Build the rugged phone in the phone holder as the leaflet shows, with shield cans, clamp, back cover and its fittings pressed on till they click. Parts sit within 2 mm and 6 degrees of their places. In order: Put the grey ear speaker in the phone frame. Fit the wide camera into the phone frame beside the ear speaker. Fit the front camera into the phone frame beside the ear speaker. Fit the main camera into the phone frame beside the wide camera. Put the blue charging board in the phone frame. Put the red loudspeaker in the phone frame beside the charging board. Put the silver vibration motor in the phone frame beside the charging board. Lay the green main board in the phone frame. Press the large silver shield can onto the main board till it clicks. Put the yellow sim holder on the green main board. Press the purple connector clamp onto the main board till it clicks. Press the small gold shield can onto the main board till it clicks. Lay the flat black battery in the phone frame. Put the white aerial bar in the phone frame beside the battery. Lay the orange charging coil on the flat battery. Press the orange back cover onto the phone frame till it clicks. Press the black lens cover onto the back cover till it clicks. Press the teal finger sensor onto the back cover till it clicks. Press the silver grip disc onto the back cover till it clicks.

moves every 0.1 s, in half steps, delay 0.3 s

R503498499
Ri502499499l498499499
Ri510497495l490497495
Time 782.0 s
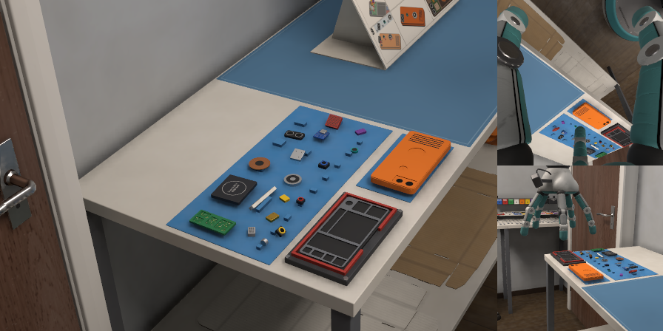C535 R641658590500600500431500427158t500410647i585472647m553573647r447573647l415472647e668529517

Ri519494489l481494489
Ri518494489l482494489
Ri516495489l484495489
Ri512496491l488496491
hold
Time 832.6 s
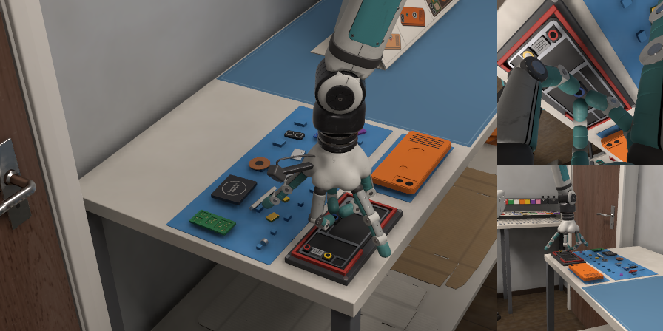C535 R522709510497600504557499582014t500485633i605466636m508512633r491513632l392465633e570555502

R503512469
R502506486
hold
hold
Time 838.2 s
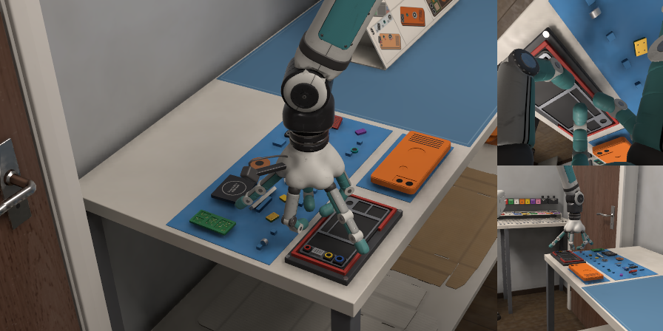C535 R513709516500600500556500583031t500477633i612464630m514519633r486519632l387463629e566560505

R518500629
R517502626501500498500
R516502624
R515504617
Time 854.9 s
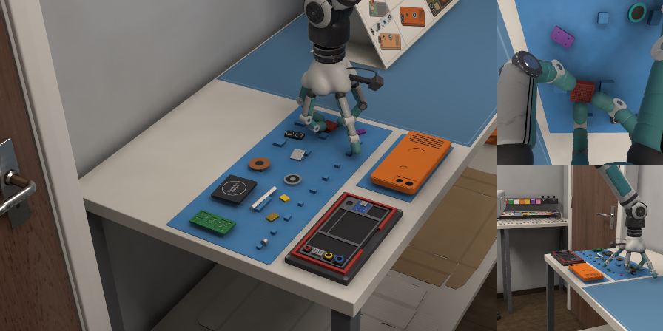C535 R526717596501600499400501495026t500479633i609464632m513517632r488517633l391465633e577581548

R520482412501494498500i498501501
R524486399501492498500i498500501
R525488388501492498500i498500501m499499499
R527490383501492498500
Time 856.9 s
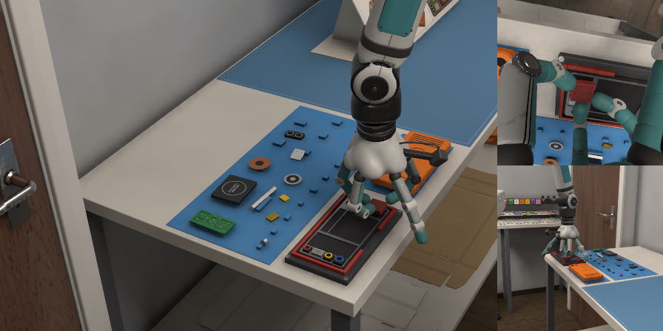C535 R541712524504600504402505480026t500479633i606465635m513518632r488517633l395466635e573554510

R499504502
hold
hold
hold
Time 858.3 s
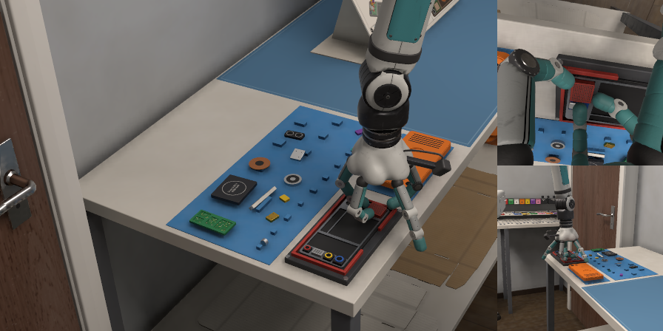C535 R541714524499600507402501481031t500476633i608465633m514519632r486519633l392465633e572555511

R503486499l499500499
R503486499
R502488501
R502492501
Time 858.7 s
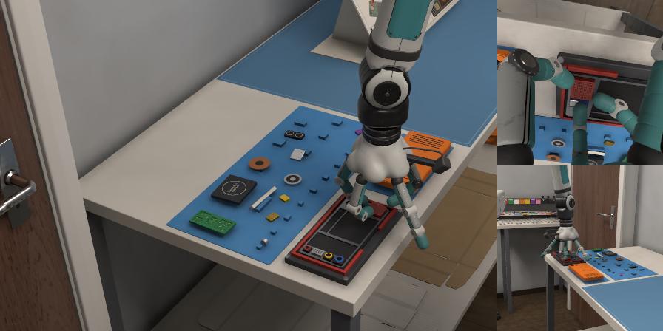C535 R540713524499600507402501481032t500476633i613463629m514519632r486519633l387464629e572554510

hold
hold
R503498499497500501500t500502500m499499500r501499500
R502500501494500499500t500505500m497496500r503496500
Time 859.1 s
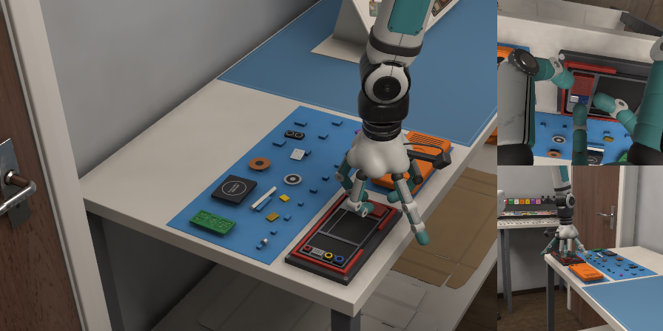C535 R540711524499600507402501481032t500476633i613463629m514519632r486519633l388464629e574553510

R502504501492500499500t500505500
R500506500492500499500t500505500m497496500r503496500
R503506499t500505500m497496500r503496500
R503506499497500501500t500500499m500499500r501499500
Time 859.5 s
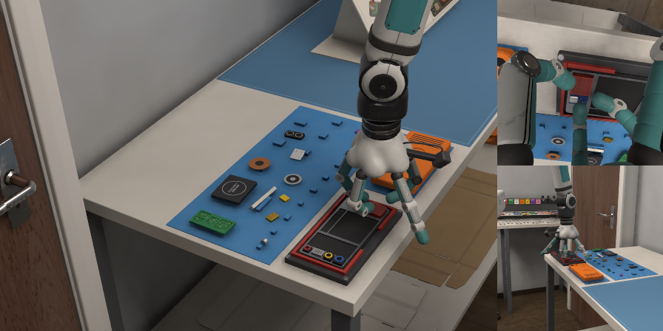C535 R540711524500600504402500481026t500479633i613463629m513517632r487517633l388464629e574553511

R503506499t500504497i499500501m497496497r503496497l502500502
Rt500501500i500500499m499499500r501499500l499500500
R504500500t500502499i499500500m499499499r502498498l500500501
R504500500t500505497i498501502m497496497r504495497l503501503
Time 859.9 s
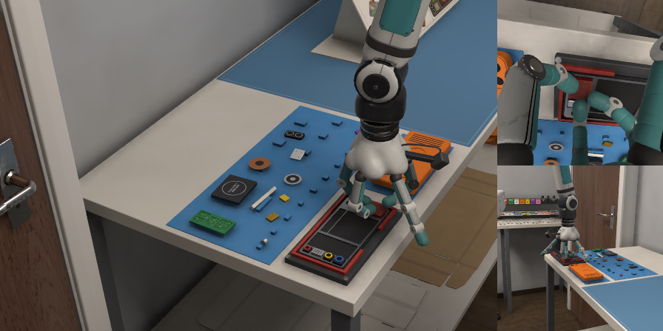C535 R540713524500600500402500481018t500483632i613463629m510514632r490514633l388464629e573554512

R505500498500502500500t500510493i496501503m494492494r506492494l506502505
R505500498t500507495i495502504m495494495r504494495l506502505
R504500500t500495504i504499496m502503503r498504503l497499497
R502502501t500492507i510497491
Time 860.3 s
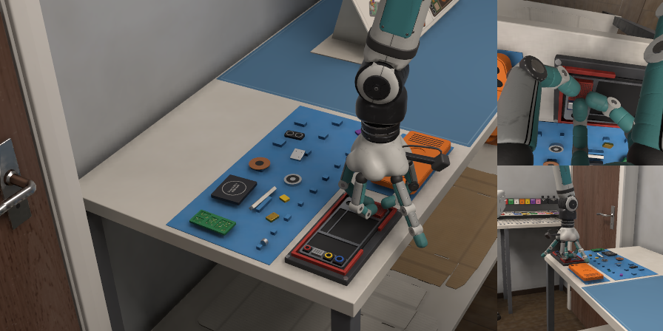C535 R541714523500600500402500481009t500488629i608465633m508511630r493510630l389464631e572555513

hold
Rm501502502
R503494499i504499496r498503503
R503486499m500502502r498503504
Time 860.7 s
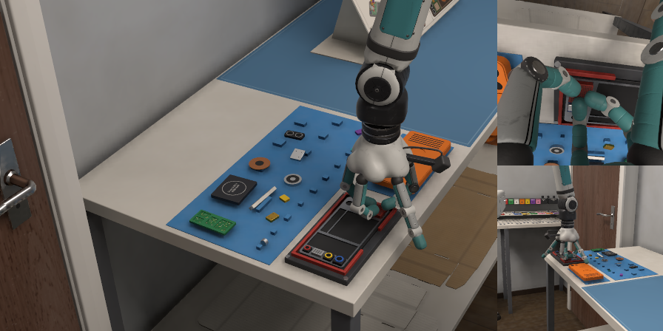C535 R541714523500600500402500482009t500486631i608465633m508510631r493509630l389464630e572555513

R504478500m500501501r499502502
R504474500
R503482499i503499497r500500499
hold
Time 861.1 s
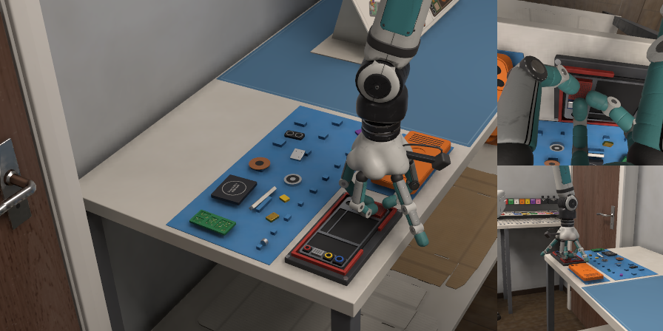C535 R541712523500600500402500482014t500485633i611464631m509512633r491512633l387464629e573554512

R502498501
hold
R502498501t500498500m501501500r499501500
R499500502t500495500m503504500r497504500
R497502503t500492500m505507500r495506500
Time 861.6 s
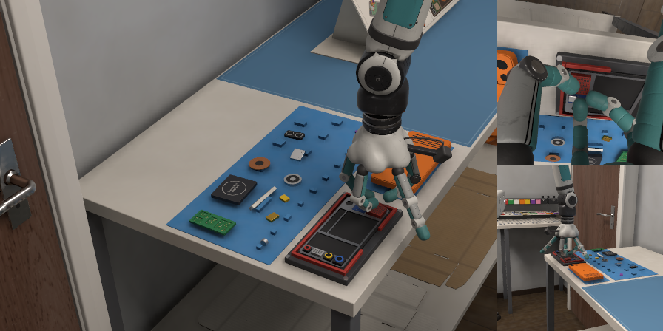C535 R541710523500600500402500482014t500485633i612464630m509512633r491513633l387464629e575552512

R498504504t500493500m505506500r496506500
R502508501t500495500
R504510500
R504512500r499501500
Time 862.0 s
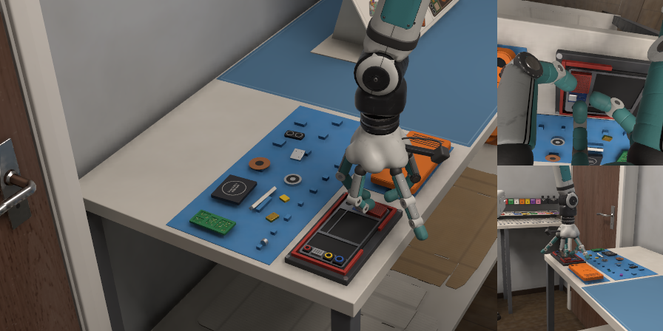C535 R540710524500600500402500482025t500479633i612464630m512517633r488517632l387464629e575552512

R502512501
R502510501
R504504500
R506500496
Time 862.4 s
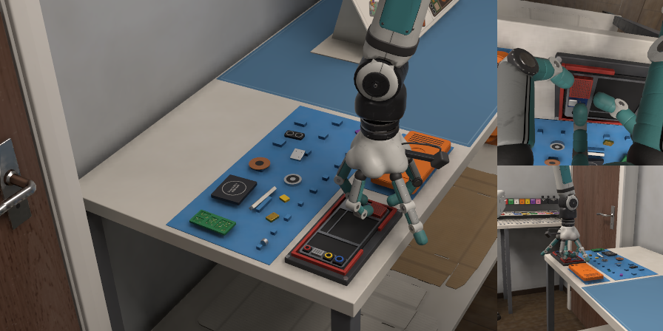C535 R540713524500600500402500482032t500475633i612464630m514519633r486520632l387464629e573554512

R508498497
R508498497
hold
R503498499
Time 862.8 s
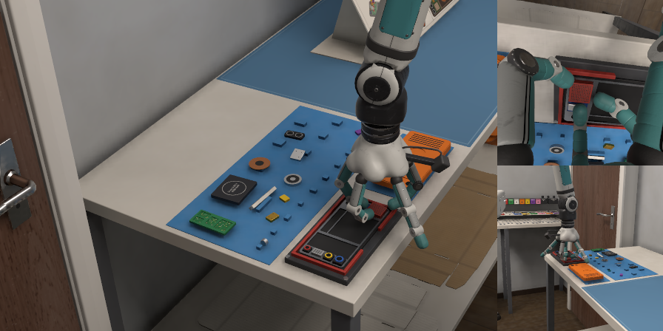C535 R541714523500600500402500482033t500475633i612464630m514519633r486520632l387464629e572555513

R502494501
R499490502
R499484502
R501482503
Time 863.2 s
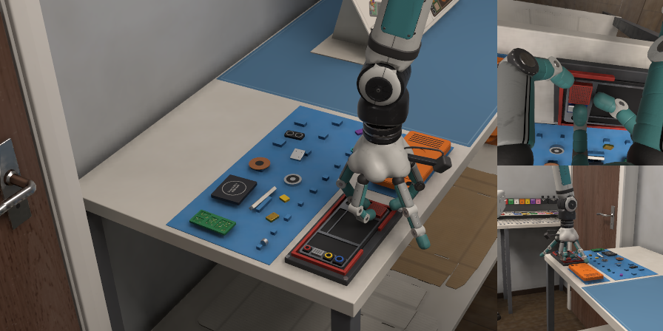C535 R541714523500600500402500482033t500475633i612464630m514519633r486520632l387464629e572555513

R502486501
hold
hold
hold
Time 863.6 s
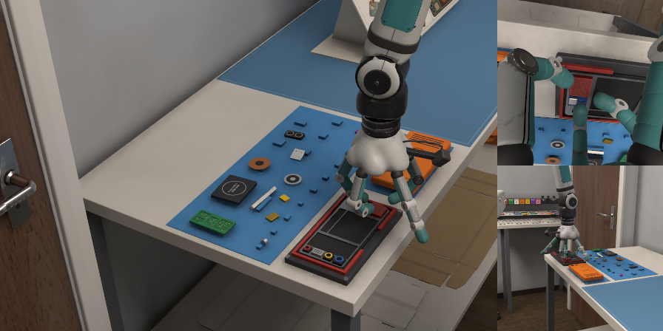C535 R541711524500600500402500482033t500475633i612464630m514519633r486520632l387464629e574553512

R504508500
R504516500
R504514502501500498500
R502508501
R505504498
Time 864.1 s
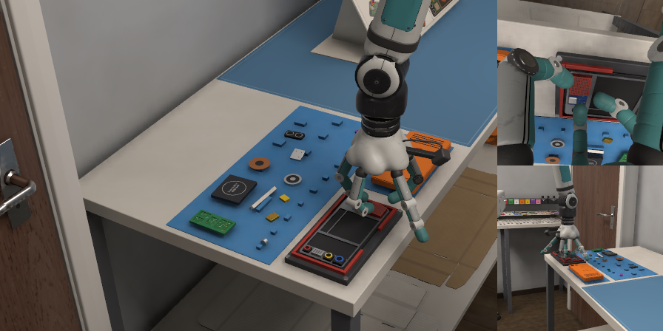C535 R541712523500600500402500482033t500475633i612464630m514519633r486520632l387464629e574553512

hold
R505498498
R505498498
hold
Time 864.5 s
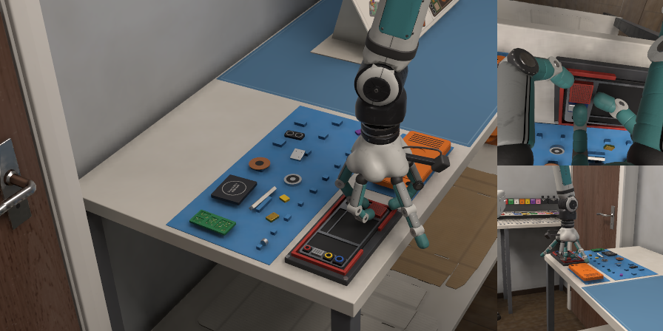C535 R541714523501600500402501482033t500475633i612464630m514519633r486520632l387464629e572555512

R503500499
R503502499
hold
hold
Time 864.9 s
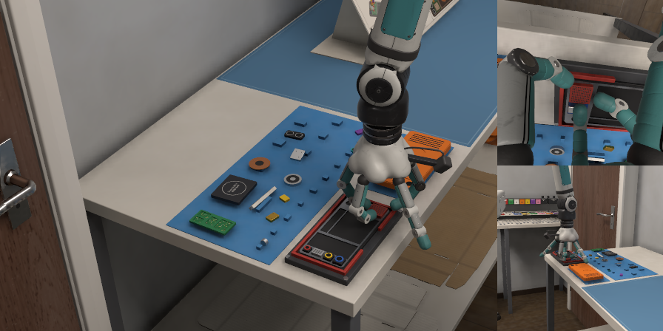C535 R542714523501600500402501482033t500475633i612464630m514519633r485520632l387464629e572555512

hold
R501500503r500500501
R498498504
R498494504
R499488502r500501501
R500482500
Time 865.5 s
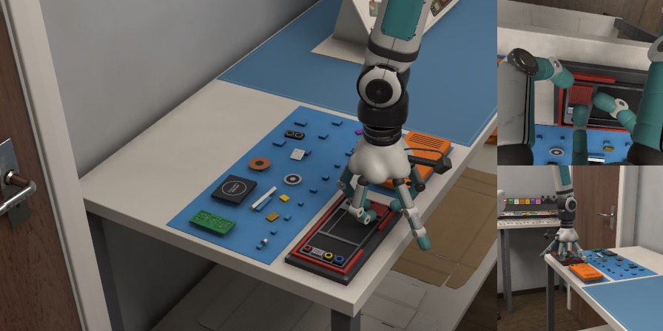C535 R541715523501600501402501482032t500475633i612464630m514519633r486519632l387464629e572555512

R503480499
R504486500
hold
hold
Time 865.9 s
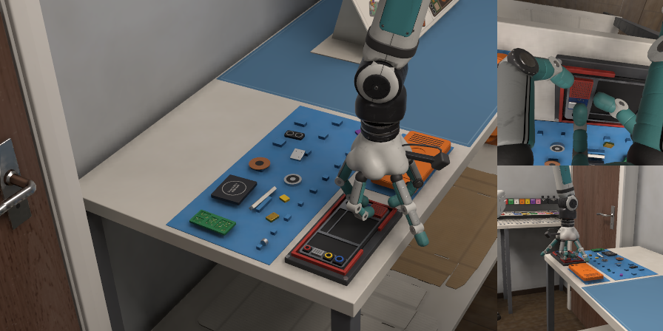C535 R541713523501600500402501482032t500475633i612464630m514519633r486520633l387464629e573554512

hold
R488494497499492502500t500504500i501499499m498497500r502497500
R471490491497484501500t500507500m497496500r503495500
R449490486496472498500t500505500m497496500
R429492481496462498500t500505500m497496500r503495500
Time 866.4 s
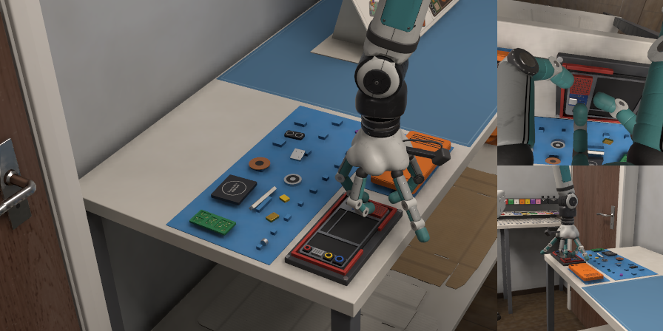C535 R541711523501600500402501482032t500475633i612464630m514519633r486520633l387464629e574553512

R411494477496454500500t500505500m497496500r503496500
R402498475495448498500t500500499m499499499r501499499
R398500473495444498500t500505497i499501501m497496497r503496497l502501502
R398504473496446498500t500502500i500501500m499499500r501498500l499500500
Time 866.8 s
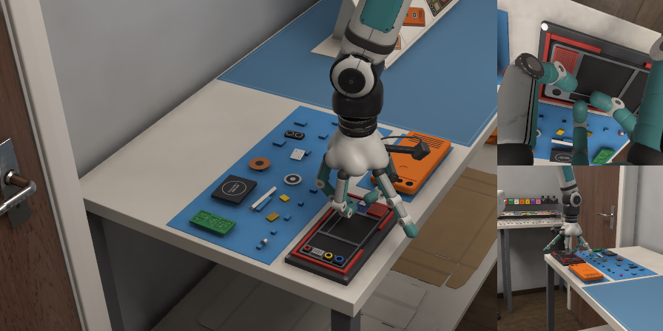C535 R530709521502600498407501462021t500482633i613463629m511515633r489515633l387464629e571555509

R408508476496452498500t500502499m499498499r501498499l501500500
R421512480496458498500t500506496i497501503m496495496r504495496l504501503
R443516485498468499500t500500501i501499499m499500501r500500501l499499499
R465518491498480499500t500498502m500501502
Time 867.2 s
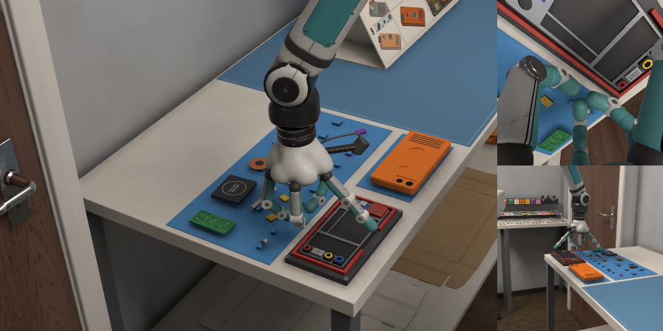C535 R507710515505600496430501428012t500486631i612464630m509512631r492511632l388464630e563565505

R485510495499490502500
R498502499l498499498
hold
hold
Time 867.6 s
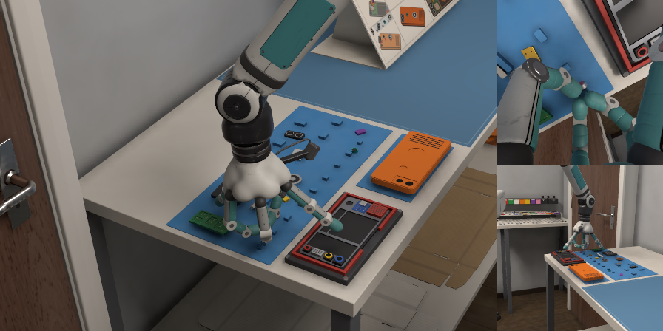C535 R493714512509600496451500413009t500488631i612464630m508511632r492510632l390464631e557576503

R503500497500502500500
R504504495500504500500
R504506495
R506506496500502500500
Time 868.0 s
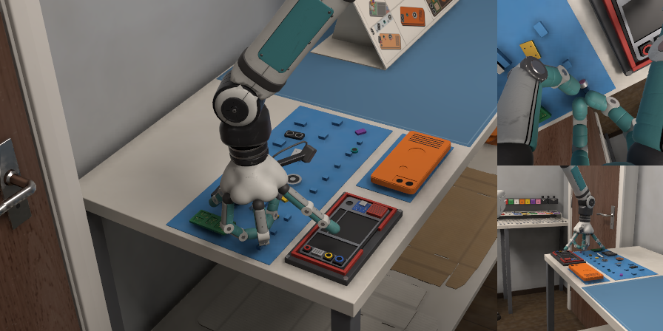C535 R492714511507600496452500412012t500486632i612464630m508511632r492511633l387463629e556577503

R506506496
R503506499
R502504501
hold
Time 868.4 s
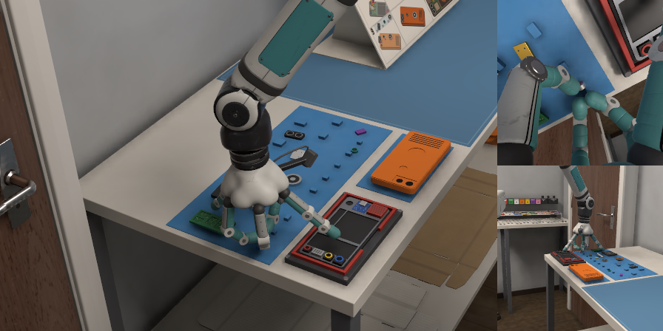C535 R493716510508600496450500413012t500486632i612464630m508511632r492511633l387463629e556578503

hold
hold
Rt500503500m498497500r502497500
Rt500505500m497496500r503496500
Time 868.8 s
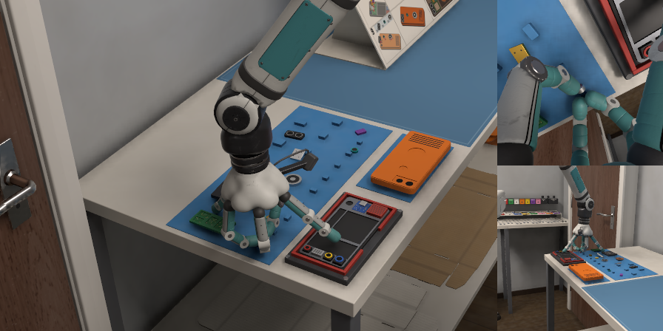C535 R493717510508600496450500414012t500486632i612464630m508511632r492511633l387463629e556579503

Rm497496500
Rt500505501m497496500r504496500
Rt500505501m496495501r505495501
Rt500500499m497497500r503498499
Rt500500498i499500500m498499497r503498496l501501501
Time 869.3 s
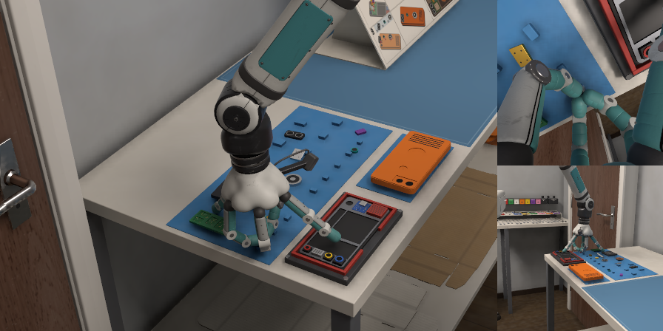C535 R493717510508600496450500414004t500491632i612464630m506508633r493508634l387463629e556579503

Ri499501501l502501502
Rr502499497l502501502
Ri501500499l502501502
R505498502m498499498
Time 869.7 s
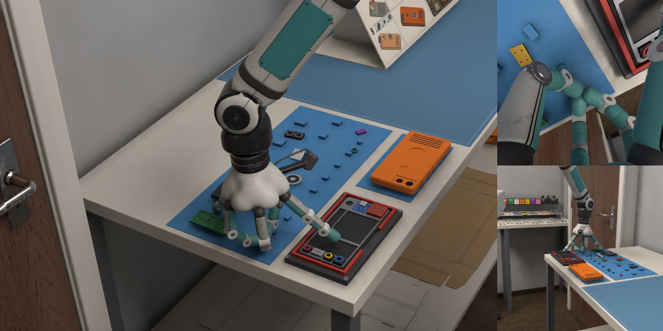C535 R493717510508600496450500414003t500491633i610464632m507507635r493507635l388463630e556579503

R506498505i501499499
R507498508
R508498510
R508498510
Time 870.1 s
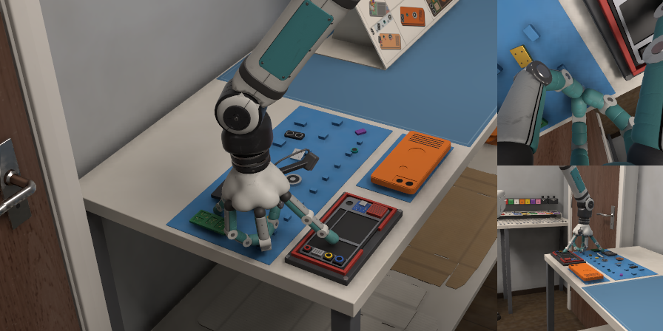C535 R493717511508600496450500414003t500491632i608465634m507507633r493507634l390464632e556578503

R508498510
R506498507
hold
hold
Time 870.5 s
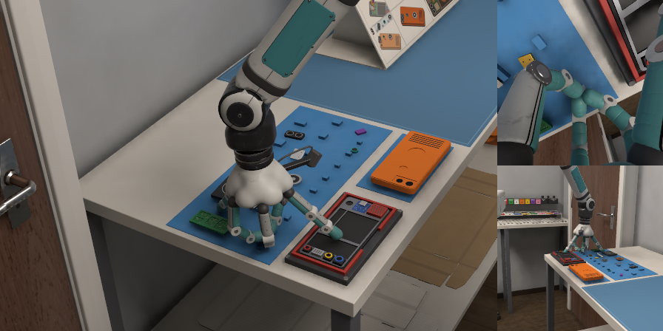C535 R495717513508600495450500414003t500491632i609464633m507507633r493507634l390464632e556578504

Rm498499499
Rm499500500r501500500
Rt500499500m500501500r500501500
Rm501501500r499501500
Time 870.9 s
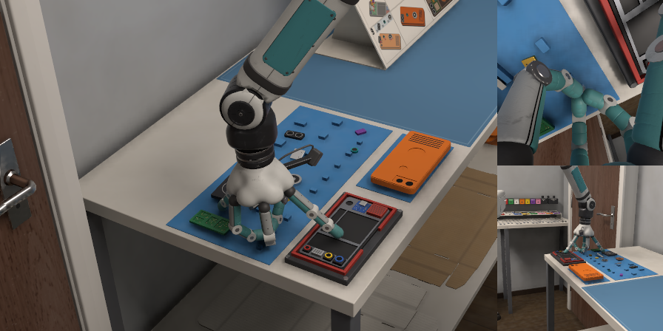C535 R495717513508600496450500414003t500491632i609464633m507507633r493507633l390464632e556578505

Rt500498500r499501500
Rt500496500i501500499m501503499r498503499l499500499
Rt500493500i502499498m503506499r497506499l498499498
Ri503499497
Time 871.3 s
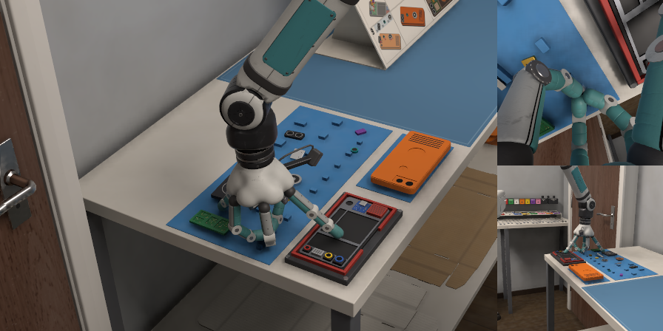C535 R495717513508600496450500414005t500490632i609464633m508508633r493508634l390464632e556578505

Rl498499498
Ri504499496
Rr500501500l499500499
Rl499500499
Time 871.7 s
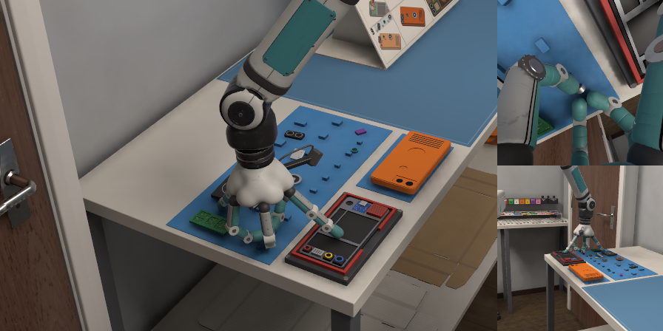C535 R495717513508600496450500414016t500484632i609464632m510513632r490513633l389464631e556578505

hold
R501498498i503499497
R502496496
R502496496i504499496
R500496496
R500498496
R500498496i502499498
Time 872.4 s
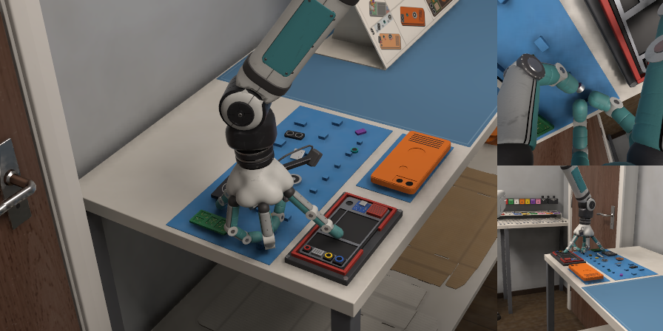C535 R495717513508600496450500414018t500483632i610464632m511514632r490514633l387464629e556578504

R498496495
R499496493i503499497
R501498494
R500498496
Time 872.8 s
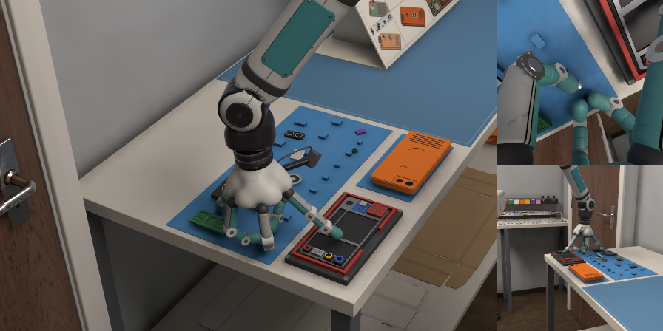C535 R494717512508600496450500414018t500483632i610464631m511514632r490514633l387464629e556578504

R498496495
R500496496
R503494499
R504490502
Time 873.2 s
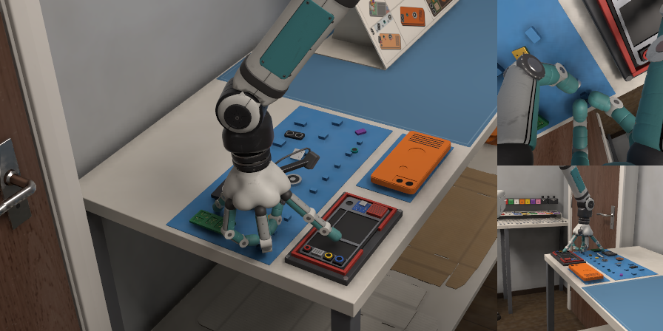C535 R493717511508600496450500413018t500483632i611464631m511514632r490514633l387464629e556578503

R499486506
R494486508
hold
R501496503
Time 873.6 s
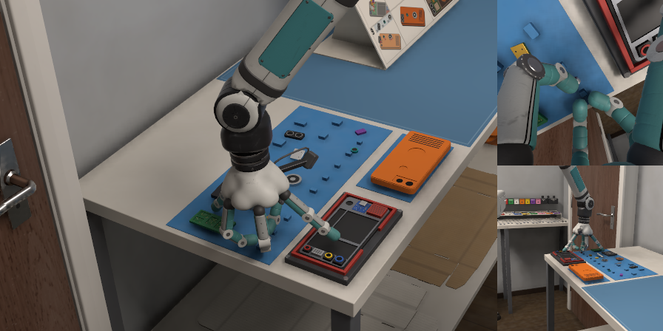C535 R493716510508600496450500414018t500483632i611464631m511514632r490514633l387464629e556578503

hold
hold
R510502498501508503500
R514506498502514505500
R512508497
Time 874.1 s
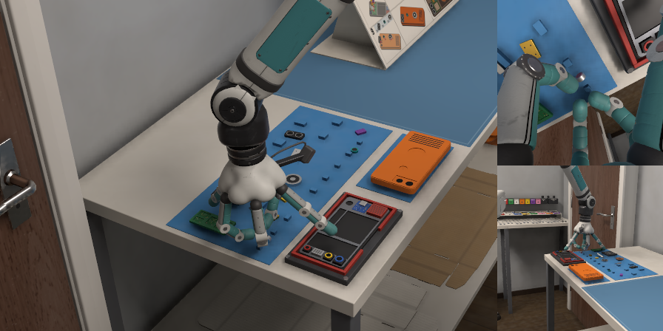C535 R492714511508600496450500414018t500483632i611464631m511514632r490514633l387464629e556577503

R505508498
R501506498500502500500
R499500497
R500496496
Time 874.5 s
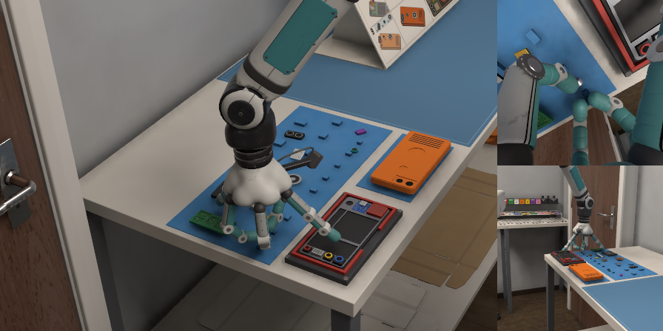C535 R493716511505600496445500417018t500483632i611464631m511514632r490514633l387464629e557576503

R500496496
R502496496
R502496496
R500496496
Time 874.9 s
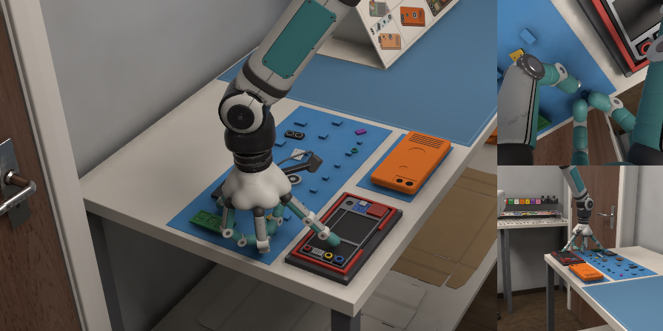C535 R493717510505600496444500417018t500483632i611464631m511514632r490514633l387464629e556577503

R500496496
R500498496
R500498496
R502496496
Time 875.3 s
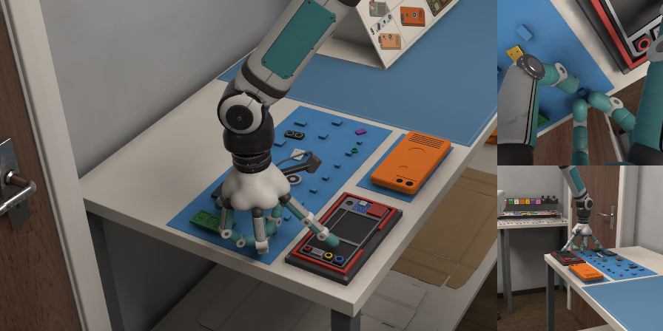C535 R492716509505600496444500417018t500483632i611464631m511514632r490514633l387464629e556577502

R501494498
R502492501
R502490505
R499488508
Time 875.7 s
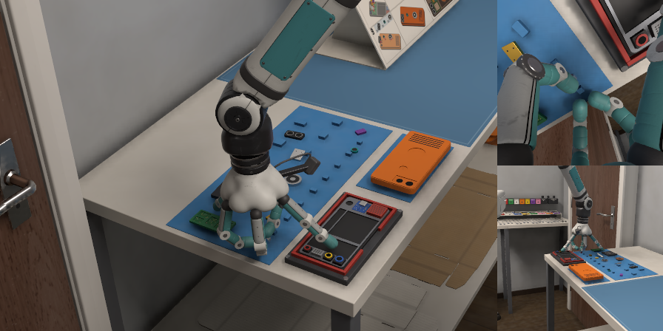C535 R492716509505600496444500417018t500483632i611464631m511514632r490514633l387464629e556577502

R497488507
hold
hold
hold
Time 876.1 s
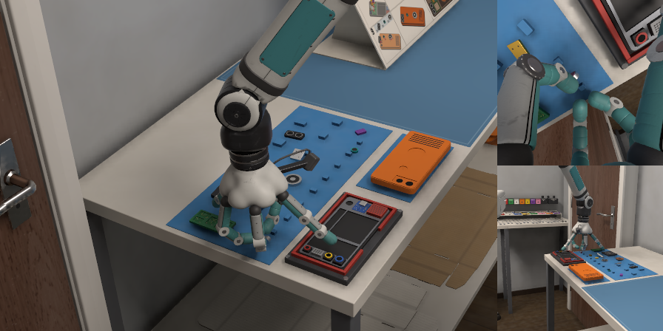C535 R492715509505600496444500417018t500483632i611464631m511514632r490514633l387464629e556577502

R505494502
R510492502502498501500
R510490502
R511492501
hold
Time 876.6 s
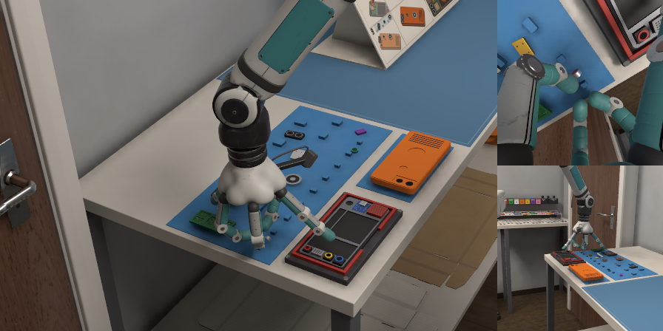C535 R491714510505600496444500417018t500483632i611464631m511514632r490514633l387464629e557576502

R504496502
hold
hold
Rt500502506
